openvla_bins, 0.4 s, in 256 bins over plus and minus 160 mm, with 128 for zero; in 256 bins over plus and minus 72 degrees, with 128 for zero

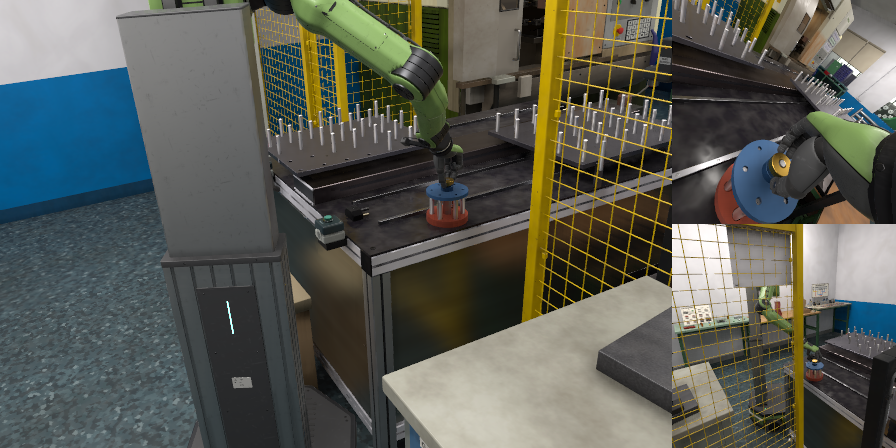R 318 -127 1662, 16 85 50, 50 -51 70, 36, tips 15 21 124, 24 73 126, 6 73 125, -10 41 65. Base. Camera 747, -7 -90 -43

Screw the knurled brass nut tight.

128 128 128 128 129 128 44 128 131 128 128 123 127 128 125 128 128 128 129 128 128 128
